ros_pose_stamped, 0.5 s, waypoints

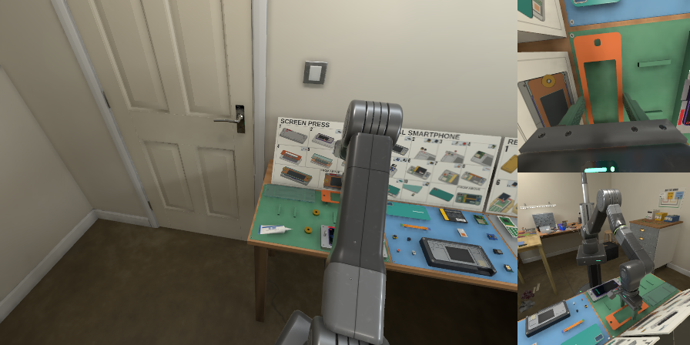R 684 169 34, 0 0 -100, -91 -42 0, 69. Base. Camera -98 52 726, 63 46 -63, 59 -81 0
pose: {position: {x: 0.6840, y: 0.1689, z: 0.0337}, orientation: {x: 0.841, y: -0.540, z: 0.001, w: 0.000}}
gripper: {position: 0.0688}
base: {forward: 0.0000, left: 0.0000, turn_left: 0.000}

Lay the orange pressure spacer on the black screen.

pose: {position: {x: 0.6289, y: 0.1431, z: 0.0679}, orientation: {x: 0.844, y: -0.537, z: 0.001, w: 0.000}}
gripper: {position: 0.0594}
base: {forward: -0.0001, left: -0.0001, turn_left: 0.000}
